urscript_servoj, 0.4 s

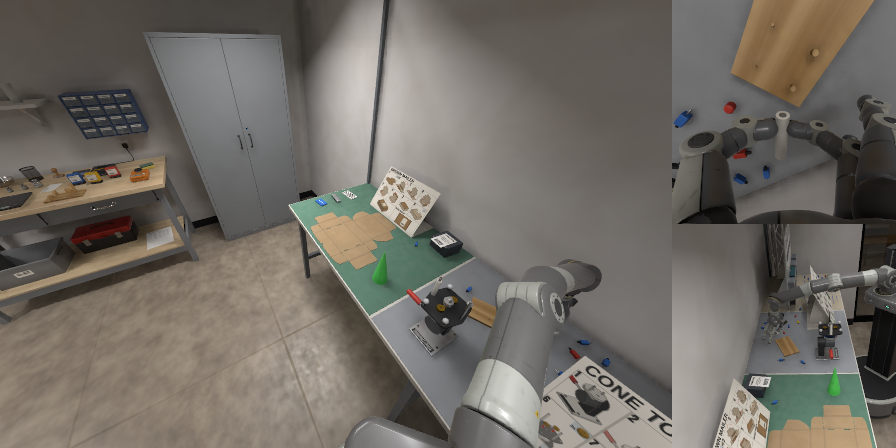R joints 19 80 -45 43 24 78 -79, 686 -440 59, 2 -6 -100, 99 13 1, 9, tips 0 -19 157, 30 98 175, 0 13 159, -30 95 176. Torso joints 841. Base. Camera 23 181 903, 75 22 -62, 28 -96 0
servoj([0.3307, 1.3949, -0.7858, 0.7522, 0.4190, 1.3659, -1.3721])
rq_move(241)
set_thumb([0.000, -0.019, 0.157])
set_index([0.030, 0.098, 0.175])
set_middle([0.000, 0.013, 0.159])
set_ring([-0.030, 0.095, 0.176])
set_torso([0.841])
set_base([0.000, 0.000, 0.0000])

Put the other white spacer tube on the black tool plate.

servoj([0.3243, 1.2382, -0.7339, 0.9244, 0.3901, 1.5804, -1.3905])
rq_move(255)
set_thumb([0.000, -0.011, 0.153])
set_middle([0.000, 0.001, 0.152])
set_ring([-0.030, 0.096, 0.176])
set_base([0.000, 0.000, 0.0006])
